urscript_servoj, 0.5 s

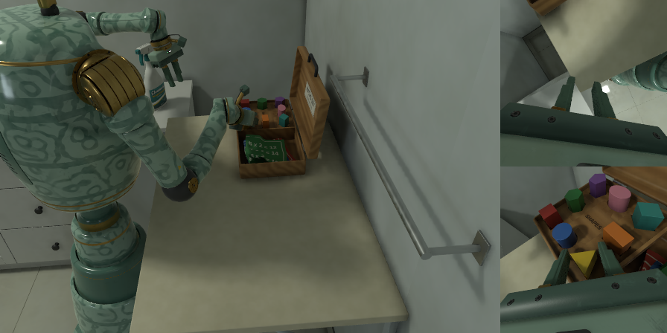R joints 17 8 -24 100 27 -63 21, 551 -83 68, 74 32 -59, 40 -92 0, 48. L joints 72 47 -72 115 106 -101 16, 438 160 174, 12 -20 -97, -98 -18 -8, 30. Torso joints 399. Base. Camera -271 -1016 805, 53 60 -60, 73 -68 -4
servoj([0.2982, 0.1345, -0.4257, 1.7366, 0.4745, -1.1068, 0.3589]) # right
rq_move(144) # right
servoj([1.2570, 0.8147, -1.2652, 2.0094, 1.8573, -1.7645, 0.2861]) # left
rq_move(186) # left
set_torso([0.399])
set_base([0.000, 0.000, 0.0000])

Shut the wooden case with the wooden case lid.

servoj([0.2975, 0.1346, -0.4197, 1.7660, 0.4875, -1.1425, 0.3695]) # right
rq_move(149) # right
set_base([0.000, 0.000, 0.0003])
